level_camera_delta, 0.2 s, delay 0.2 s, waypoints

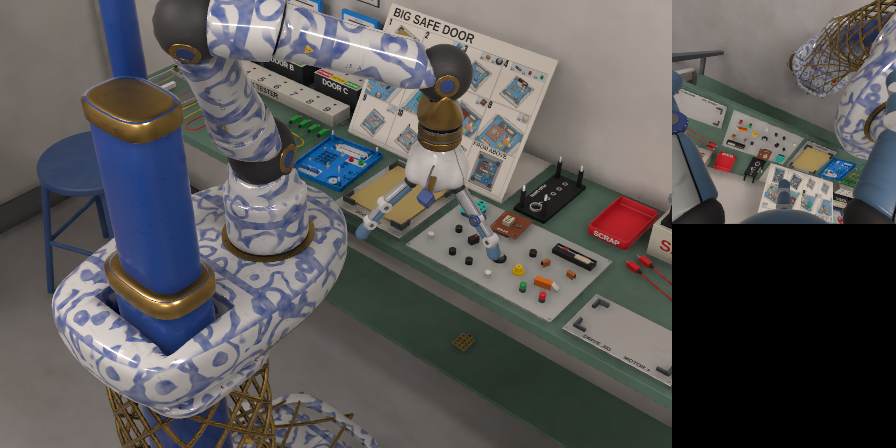R 129 790 1011, 0 100 0, -70 0 71, 142, tips 0 -107 130, 93 54 130, -93 54 130. Base. Camera 1061, -1 61 79, 100 2 0

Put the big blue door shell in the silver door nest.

R552522569500527499500t500508506i493496504m507496504 B500500500
